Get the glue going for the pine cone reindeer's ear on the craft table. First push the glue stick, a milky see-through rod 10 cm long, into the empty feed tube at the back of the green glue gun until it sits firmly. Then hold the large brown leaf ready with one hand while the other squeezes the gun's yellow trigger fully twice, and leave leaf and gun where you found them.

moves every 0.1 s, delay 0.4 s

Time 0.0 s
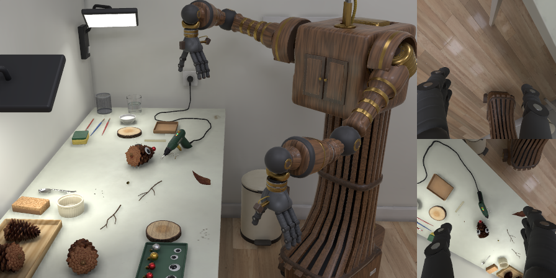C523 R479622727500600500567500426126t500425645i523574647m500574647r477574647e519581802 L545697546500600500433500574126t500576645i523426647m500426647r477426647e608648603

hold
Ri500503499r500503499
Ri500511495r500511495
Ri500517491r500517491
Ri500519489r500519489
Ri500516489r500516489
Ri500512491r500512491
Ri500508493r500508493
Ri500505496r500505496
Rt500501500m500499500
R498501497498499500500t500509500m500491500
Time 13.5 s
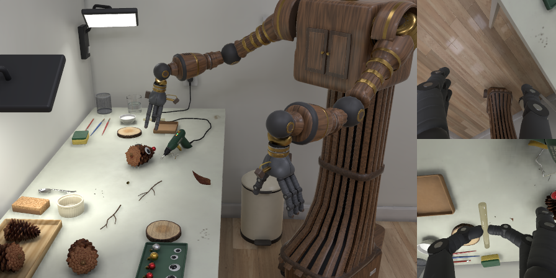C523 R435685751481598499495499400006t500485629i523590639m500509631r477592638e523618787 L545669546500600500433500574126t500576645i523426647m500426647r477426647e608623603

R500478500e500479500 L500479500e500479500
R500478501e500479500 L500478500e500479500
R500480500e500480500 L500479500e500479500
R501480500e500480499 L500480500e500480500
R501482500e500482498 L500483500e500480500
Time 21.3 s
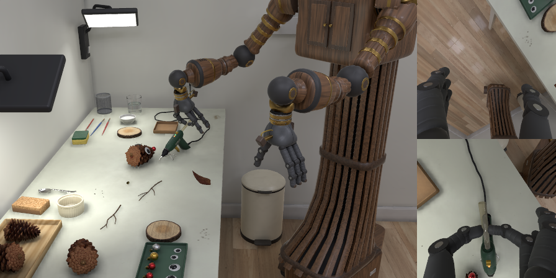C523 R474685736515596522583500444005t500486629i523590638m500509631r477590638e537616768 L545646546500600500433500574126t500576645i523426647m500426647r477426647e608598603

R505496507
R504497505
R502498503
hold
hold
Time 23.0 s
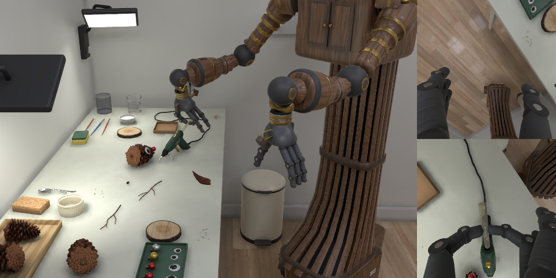C523 R474685736515596522583500444005t500486629i523590638m500509631r477590638e537615769 L545646546500600500433500574126t500576645i523426647m500426647r477426647e608598603

hold
hold
R500499500
hold
hold
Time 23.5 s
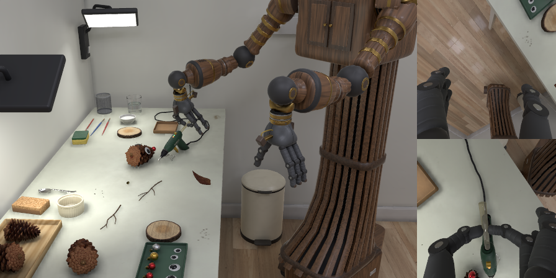C523 R473686734515597522582500443005t500486629i523590638m500509631r477590638e536616766 L545646546500600500433500574126t500576645i523426647m500426647r477426647e608598603

R500500500
R501499501
R502498503
R504497505
R505496507
R505495507
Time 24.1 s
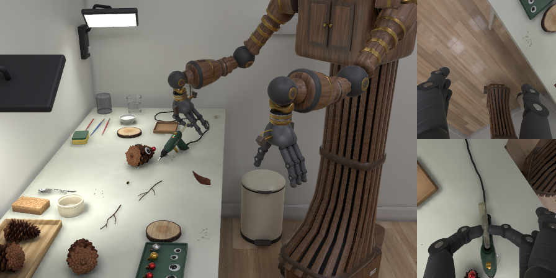C523 R473686734515597522582500443005t500486629i523590638m500509631r477590638e536616766 L545646546500600500433500574126t500576645i523426647m500426647r477426647e608598603

R504496506
R503497504
hold
hold
R500500500
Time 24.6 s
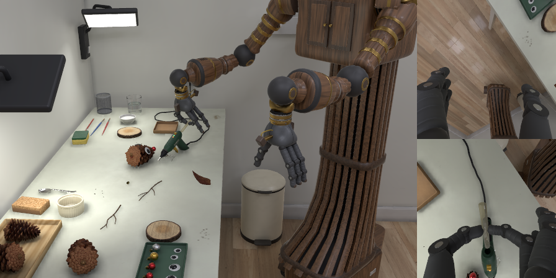C523 R475685737515597522582500443005t500486629i523590638m500509631r477590638e537615770 L545646546500600500433500574126t500576645i523426647m500426647r477426647e608598603

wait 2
R500500499
R498500497
R497499495
R496499494
R496499495
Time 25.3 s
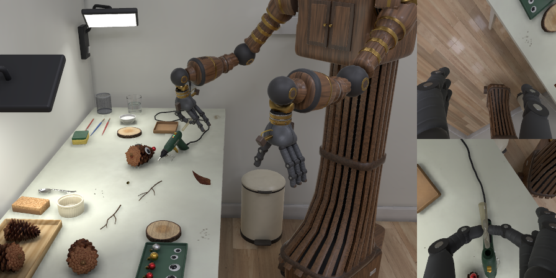C523 R475684738515597522582500443005t500486629i523590638m500509631r477590638e537615772 L545646546500600500433500574126t500576645i523426647m500426647r477426647e608598603

R498499497
R499499498
hold
hold
hold
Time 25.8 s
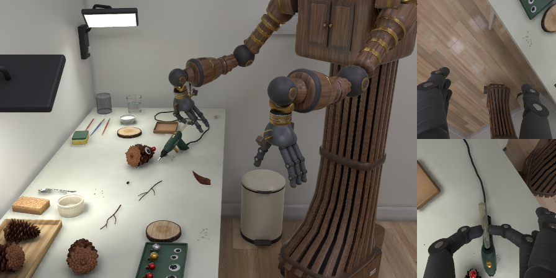C523 R473684735515596522582500443005t500486629i523590638m500509631r477590638e536615769 L545646546500600500433500574126t500576645i523426647m500426647r477426647e608598603

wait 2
R500501500
R500502499
R499502498
R499501499
R499501500
R500501500
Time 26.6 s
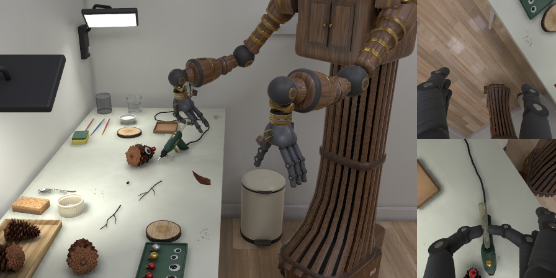C523 R473684735515597522582500443005t500486629i523590638m500509631r477590638e536616768 L545646546500600500433500574126t500576645i523426647m500426647r477426647e608598603

R499501499
R499501498
R499501497
R498501497t500503498m500497499
hold
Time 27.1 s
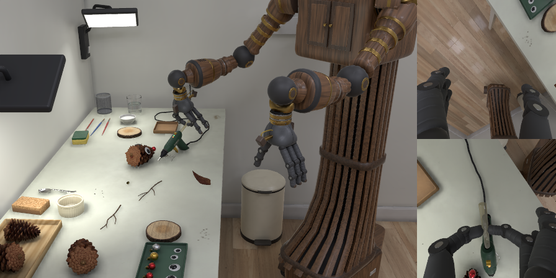C523 R473685734515596522582500443005t500486629i523590638m500509631r477590638e536616767 L545646546500600500433500574126t500576645i523426647m500426647r477426647e608598603

hold
hold
hold
hold
R500500499
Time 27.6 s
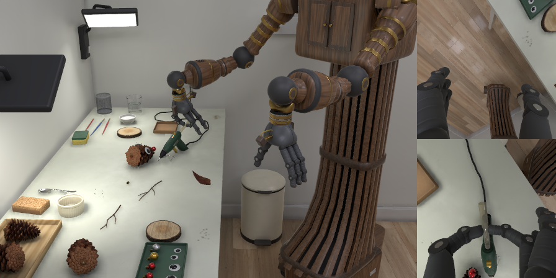C523 R472686733515597522582500443006t500486629i523590638m500509631r477590638e536617765 L545646546500600500433500574126t500576645i523426647m500426647r477426647e608598603

hold
hold
hold
hold
hold
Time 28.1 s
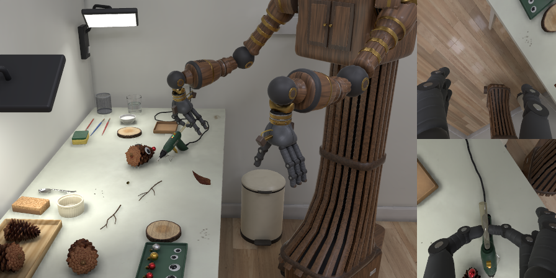C523 R472686733515597522582500443005t500486629i523590638m500509631r477590638e536617765 L545646546500600500433500574126t500576645i523426647m500426647r477426647e608598603

R500499500
R500498499
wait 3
R501499501
R502499502
R502497503
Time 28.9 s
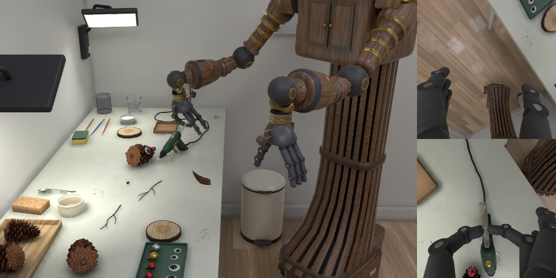C523 R472685732515597522582500443005t500486629i523590638m500509631r477590638e535617764 L545646546500600500433500574126t500576645i523426647m500426647r477426647e608598603

R502496503
hold
hold
hold
hold
hold
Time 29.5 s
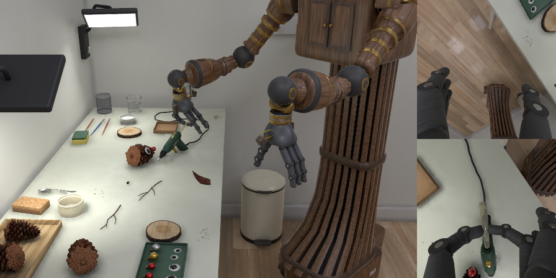C523 R472685733515597522582500443005t500486629i523590638m500509631r477590638e536616766 L545646546500600500433500574126t500576645i523426647m500426647r477426647e608598603

R500500500
R499500499
Rt500502499m500496497
R499500499
hold
R500500499
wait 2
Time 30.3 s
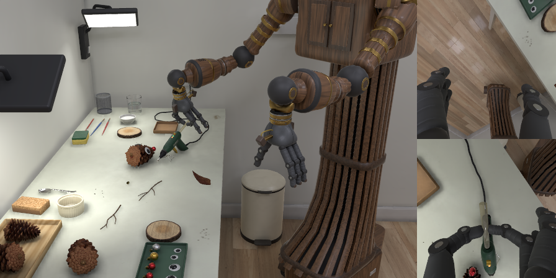C523 R472684733515597522582500443005t500486629i523590638m500509631r477590638e536616766 L545646546500600500433500574126t500576645i523426647m500426647r477426647e608598603

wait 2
R500501500
R500501499
hold
R500501499
R499501498
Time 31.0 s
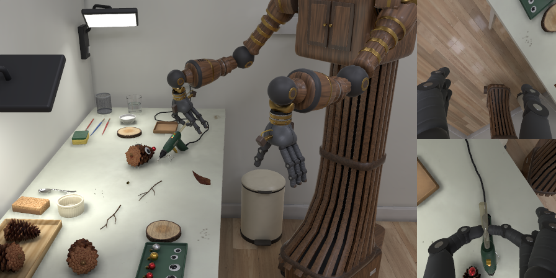C523 R472685733515597522582500443005t500486629i523590638m500509631r477590638e535616765 L545646546500600500433500574126t500576645i523426647m500426647r477426647e608598603

R498501497
R498501497
hold
hold
hold
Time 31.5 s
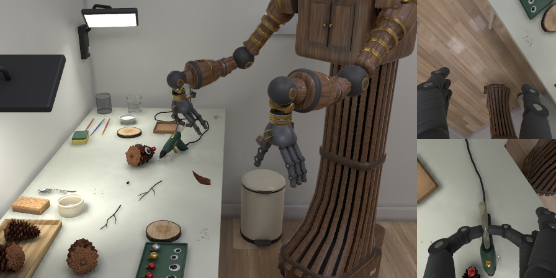C523 R472685732515597522582500443005t500486629i523590638m500509631r477590638e535617764 L545646546500600500433500574126t500576645i523426647m500426647r477426647e608598603

R499500499
R498500498500499499500
R498501497
R498501496
R497501496501499500500
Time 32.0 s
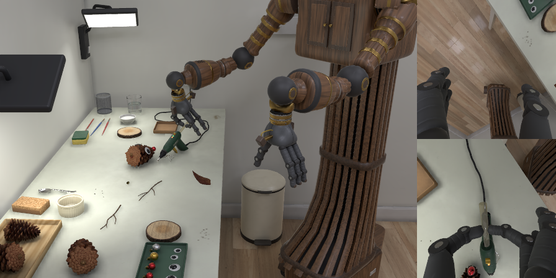C523 R471686731515597522582500443005t500486629i523590638m500509631r477590638e535617763 L545646546500600500433500574126t500576645i523426647m500426647r477426647e608598603

R497501496
R498501497
R499501498
R499500499500500499500
hold
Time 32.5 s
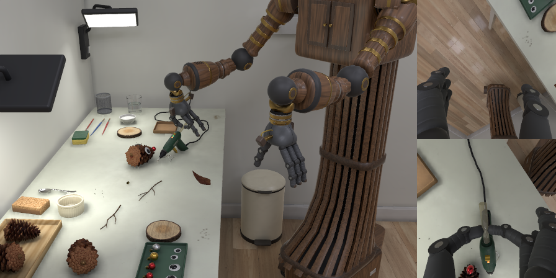C523 R469687729515596523583500444005t500486629i523590638m500509631r477590638e534617759 L545646546500600500433500574126t500576645i523426647m500426647r477426647e608598603

hold
hold
R500501499
R498502497
R496503494
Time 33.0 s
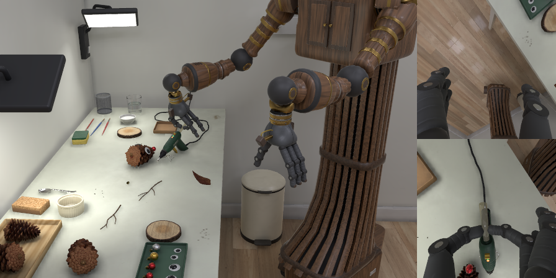C523 R469687728516596523583499444005t500486629i523590638m500509631r477590638e533617757 L545646546500600500433500574126t500576645i523426647m500426647r477426647e608598603

R496503493
R497502494
R498502496
hold
hold
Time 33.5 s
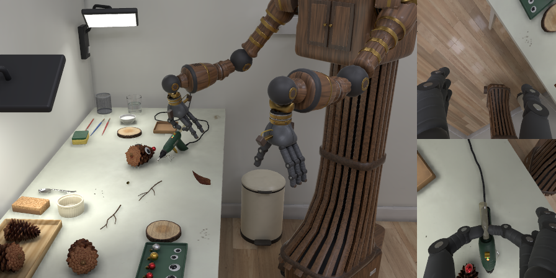C523 R468688727516596523583499444005t500486629i523590638m500509631r477590638e532617755 L545646546500600500433500574126t500576645i523426647m500426647r477426647e608598603

R500499500
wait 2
Rt500499502i500501500m500498501r500501499
Rt500487512i500504498m500512511r500504497
Rt500466519i500508495m500538519r500508494
R500500500t500450515i500509493m500554514r500508494
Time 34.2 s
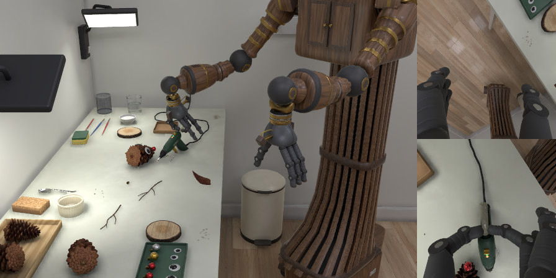C523 R467689725516596523583499444005t500486629i523590638m500509631r477590638e532617752 L545646546500600500433500574126t500576645i523426647m500426647r477426647e608598603

Rt500452506i500508494m500550504r500507495
Rr500505497
Rt500483497m500515497r500504497
hold
Rt500495498m500502499
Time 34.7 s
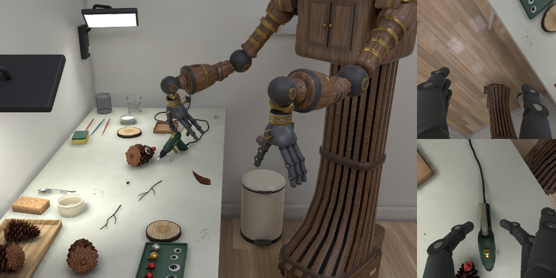C523 R467689725516596523583499444066t500459647i523598633m500543650r477597634e532617752 L545646546500600500433500574126t500576645i523426647m500426647r477426647e608598603

hold
R499496499t500498499r500502498
R498491497
R496485494501505502500
R495481493502514504500i500502498
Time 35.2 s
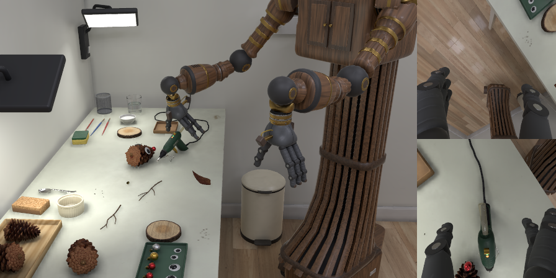C523 R467689725516596523583499444126t500426646i523601630m500574647r477601631e532617752 L545646546500600500433500574126t500576645i523426647m500426647r477426647e608598603

R495483493503524506500
R496489496505534508500
R497494497505541510500
R497495498505543511500
R498495499505543511500
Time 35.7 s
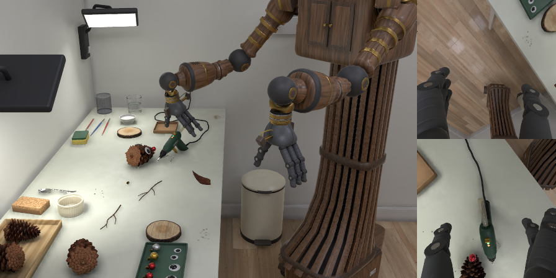C523 R465683723515596523577503437126t500424645i523601630m500574647r477601631e530617751 L545646546500600500433500574126t500576645i523426647m500426647r477426647e608598603

R498495498505544510500
R498496498505542509500
R498496498504539509500
R500500500503532507500
R502507503502522505500
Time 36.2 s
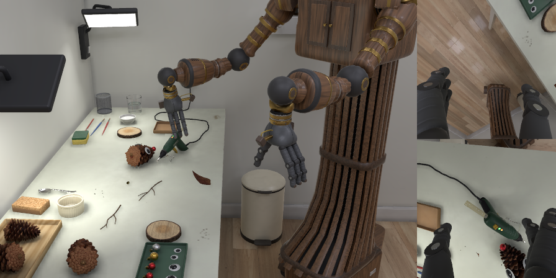C523 R463679721514597521513519403126t500424645i523601631m500574646r477601631e529616752 L545646546500600500433500574126t500576645i523426647m500426647r477426647e608598603

R504513505502513503500
R504515506
R503513503
R500508499
R498504496501500499500
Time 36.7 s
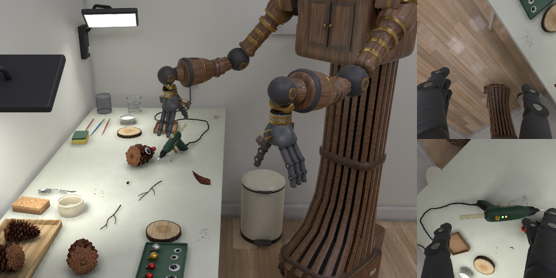C523 R463679721513597519449523417126t500424645i523601631m500574646r477601631e529616753 L545646546500600500433500574126t500576645i523426647m500426647r477426647e608598603

R497502496
R498502497501499499500
R499502499502499499500
R500502500502500499500
R500503500502500499500
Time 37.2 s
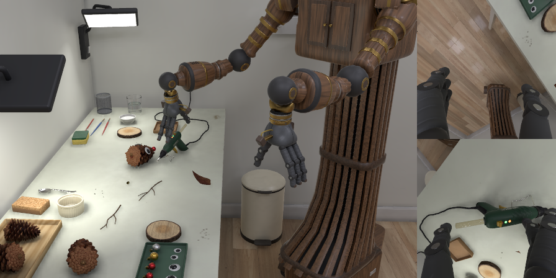C523 R463685722513597519445523420126t500424645i523601631m500574646r477601631e530616751 L545646546500600500433500574126t500576645i523426647m500426647r477426647e608598603

R500503500502500499500
R500503500502500499500
R501503501502500499500
R501503501502500498500m500499501
R501504501
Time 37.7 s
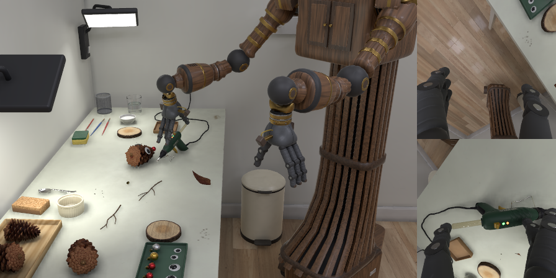C523 R463686721515596523446527420126t500424645i523601631m500574646r477601631e529616746 L545646546500600500433500574126t500576645i523426647m500426647r477426647e608598603

Rm500498502
Rm500497502
Rm500496502
Rt500501500m500495502
Rt500504500i500501499m500492501
